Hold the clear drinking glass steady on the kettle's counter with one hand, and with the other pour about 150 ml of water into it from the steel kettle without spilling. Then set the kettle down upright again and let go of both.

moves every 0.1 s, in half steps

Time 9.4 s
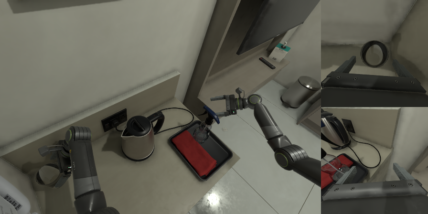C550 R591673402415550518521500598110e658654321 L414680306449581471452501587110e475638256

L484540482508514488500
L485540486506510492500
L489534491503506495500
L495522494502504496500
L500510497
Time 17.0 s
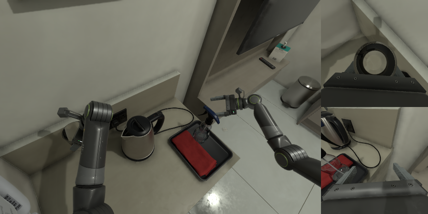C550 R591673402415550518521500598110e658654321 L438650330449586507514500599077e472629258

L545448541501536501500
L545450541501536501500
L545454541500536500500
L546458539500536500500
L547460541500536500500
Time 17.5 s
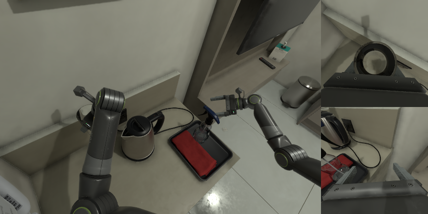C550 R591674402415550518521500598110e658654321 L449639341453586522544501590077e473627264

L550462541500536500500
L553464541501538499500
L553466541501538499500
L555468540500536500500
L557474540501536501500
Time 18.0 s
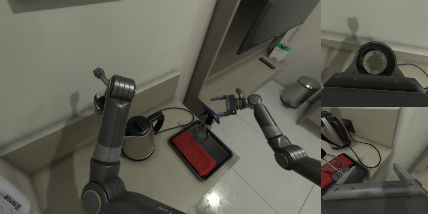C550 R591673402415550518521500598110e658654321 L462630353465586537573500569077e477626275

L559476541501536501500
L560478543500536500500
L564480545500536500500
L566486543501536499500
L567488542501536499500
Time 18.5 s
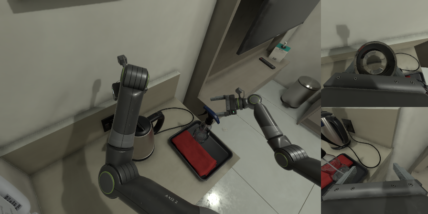C550 R591674402415550518521500598110e658654321 L479625366480586547592500539077e484628287

L570492542500538500500
L573496542501538501500
L574500544501536501500
L574502544500536500500
L578508542501536499500
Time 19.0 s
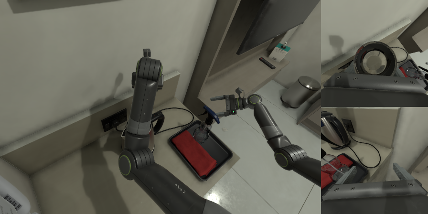C550 R591674402415550518521500598110e658654321 L501626380500586551600500500077e496630300

L580512541501536499500
L580518541500536500500
L580522541500536500500
L581528540501536501500
L580534538503536500500
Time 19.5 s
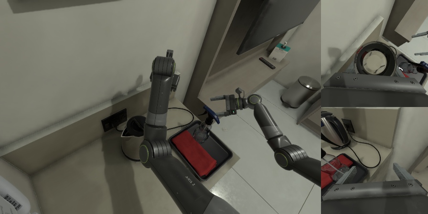C550 R591674402415550518521500598110e658654321 L523633393518586548594500465077e511634310

L582542537501536499500
L582546534500536500500
L582554531500536500500
L579562528500536500500
L574570525500536500500
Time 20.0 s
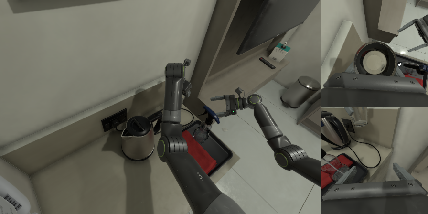C550 R591674402415550518521500598110e658654321 L543648402532586540578500437077e526637316

L570576521503534500500
L563584513503530500500
L552584507500526500500
L530550500500516500500
L509512498
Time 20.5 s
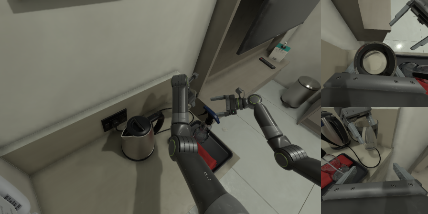C550 R591674402415550518521500598110e658654321 L558669406542586531559500419077e537640318

L499496496
hold
hold
hold
L500496497
L497496497
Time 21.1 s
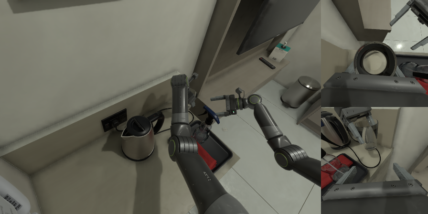C550 R591674402415550518521500598110e658654321 L558669406542586531559500419077e537640318

hold
hold
hold
L514536495500510500500
L526574493500516500500
L523576493500514500500
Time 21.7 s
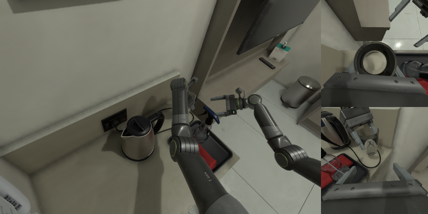C550 R591673402415550518521500598110e658654321 L560677406544586528554500416077e539641317

L513558491500510500500
L506542492
L502532493
L502520496
L502512496
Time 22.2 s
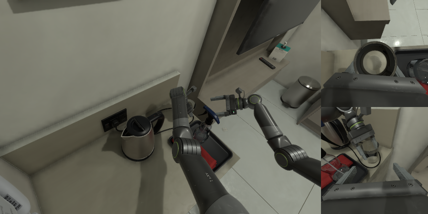C550 R591673402415550518521500598110e658654321 L562690405545586525550500413077e541642317

L502502496
hold
hold
L500500494500500500527
hold
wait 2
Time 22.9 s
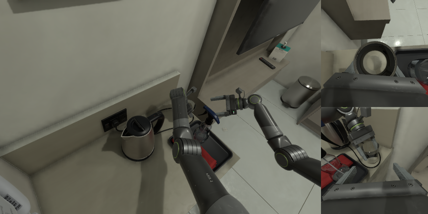C550 R591673402415550518521500598110e658654321 L562690405545586526550500413078e541643317

L502498496
hold
L502496496
hold
L500492494
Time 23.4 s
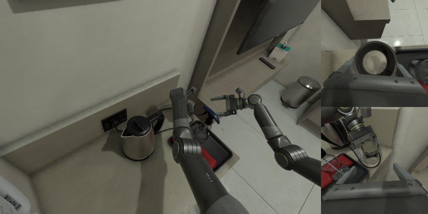C550 R591673402415550518521500598110e658654321 L562691405545586526550500413104e541643317

L497480494
L495462494
L492442491
L492432491501498501500
L492430497500492503500
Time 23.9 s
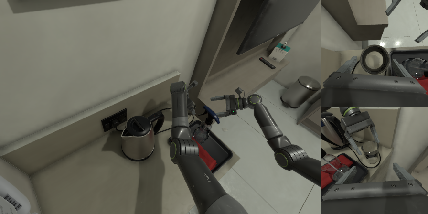C550 R591673402415550518521500598110e658654321 L560679404544586526551501414104e538643316

L493440507500482506496
L495452515501472507500
L496462517501468507493
L496462517504466507500
L496460514505466506497
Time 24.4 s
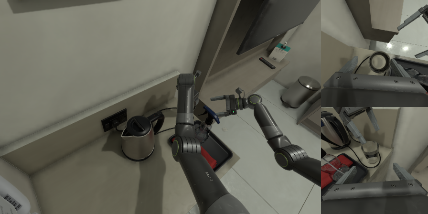C550 R591674402415550518521500598110e658654321 L558665409529588539573506432094e540641318

L498456510505466506500
L497452503505466506496
L497450494505466506500
L497450481504466504495
L498448467503466506500
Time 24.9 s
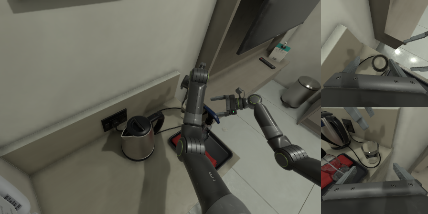C550 R591673402415550518521500598110e658654321 L557652407509587549591513460085e544642318

L494452449500468506494
L493460426495468507500
L491466424500468506495
L492468440510472502500
L490476453517474501495
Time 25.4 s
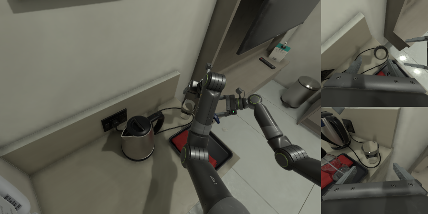C550 R591673402415550518521500598110e658654321 L555641391491584553598517489069e549648314

L485484460518472500500
L482494465516472497496
L476504468513470496500
L473514467510468496497
L472522469506466495500
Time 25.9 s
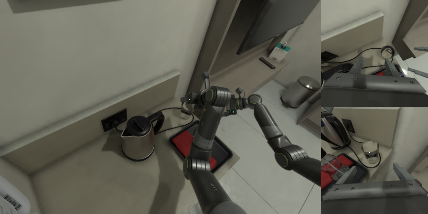C550 R591673402415550518521500598110e658654321 L549642381477577559597513521062e553658307

L472526472504466496500
L473528473503466495500
L472530474502466496495
L470532473500464497500
L473532473500464497500
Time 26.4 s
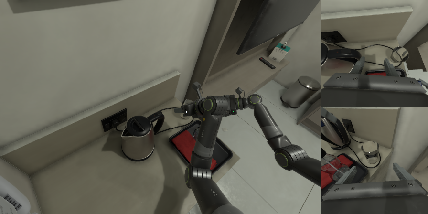C550 R591673402415550518521500598110e658654321 L541650375463577552587508549057e556664301

L473532473500466497500
L475532472501466499496
L475534472500466500500
L476530476503466503497
L474524483508468506500
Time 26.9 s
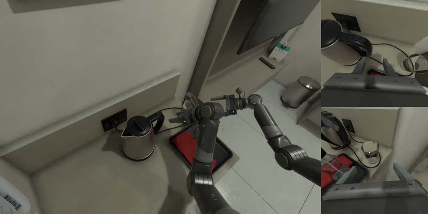C550 R591673402415550518521500598110e658654321 L534659368448577538566507575050e558669296

L474518492514472506500
L473512497516476509500
L477506502515482511500
L486502502511490506500
L493500501505494503497
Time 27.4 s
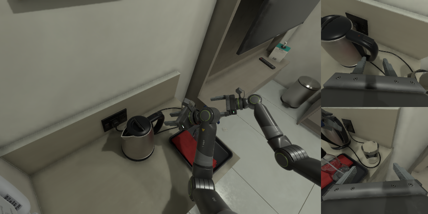C550 R591673402415550518521500598110e658654321 L528663368436568535549501587050e560672292

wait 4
L500498497
hold
hold
L500498497
hold
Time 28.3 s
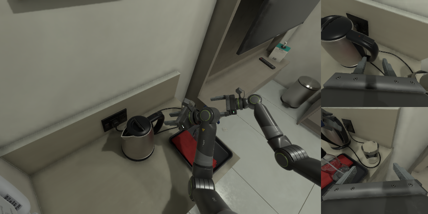C550 R591673402415550518521500598110e658654321 L527663368435567535548500588047e560672292

L494504500
L489510502
L481518506501496501500
L474524510501490501500
L474526510500482500500
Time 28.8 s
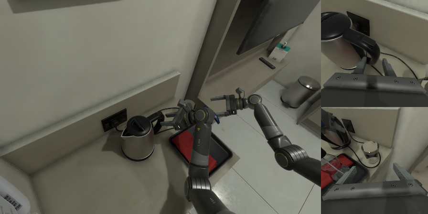C550 R591673402415550518521500598110e658654321 L522668370433567531543501590047e556672292

L475526509501476499500
L478524506501474499500
L480522505500474500500
L487516498500482500500
L498512489500490497500
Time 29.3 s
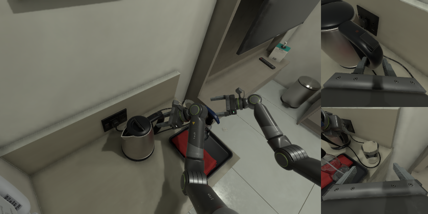C550 R591674402415550518521500598110e658654321 L517674371428567517523500597047e552669296

L505504479499498496500
L511500474499506496500
L514500468499508496500
L514500468499508496500
L515498463499512496500
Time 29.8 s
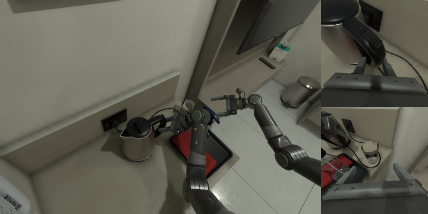C550 R592674402415550518521500598110e658654321 L521675365432571520528500596047e554672291

L516498458499516496500
L517500453497518497500
L513500448499520499500
L510500445500518500500
L504500442499516501500
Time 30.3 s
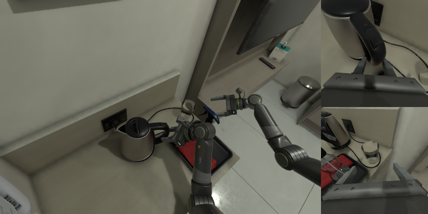C550 R592673402415550518521500598110e658654321 L525675353438572531544499590047e560680278

L497498443500516503500
L493498444501514504500
L487500444503514506500
L484500447503512506500
L477500448503510506500
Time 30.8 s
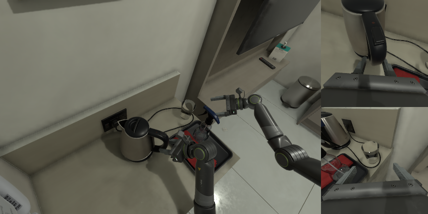C550 R592673402415550518521500598110e658654321 L523675337441569542558500582047e563685262

L473498449504510507500
L469498453505510509500
L464498457508510509500
L461498460508510509500
L458498462507508510500
